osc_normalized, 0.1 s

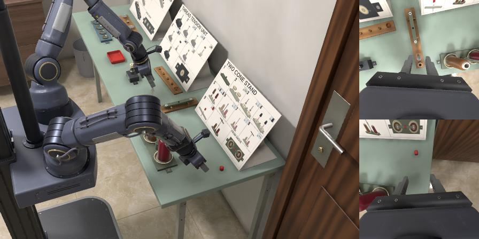R 534 -258 123, 49 9 -87, 18 -98 -1, 59. L 508 209 191, 34 -9 -94, -26 -97 0, 34. Base. Camera 15 -1174 1302, 31 67 -67, 92 -39 4

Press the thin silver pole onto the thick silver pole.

[0.000, 0.000, 0.000, 0.000, 0.000, 0.000, -0.06, -0.003, -0.002, -0.044, 0.000, 0.000, 0.000, 0.39, 0.000, 0.000, 0.000]
